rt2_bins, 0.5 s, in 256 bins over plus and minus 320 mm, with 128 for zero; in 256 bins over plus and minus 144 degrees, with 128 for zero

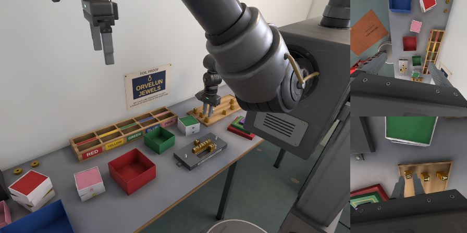R 495 -184 66, 0 0 -100, 100 7 0, 22. L 447 402 527, 0 0 -100, 96 -27 0, 110. Base. Camera -70 665 703, 57 -60 -55, -70 -71 4

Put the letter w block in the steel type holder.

0 128 128 123 128 128 128 204 128 128 128 128 128 128 0 128 128 128
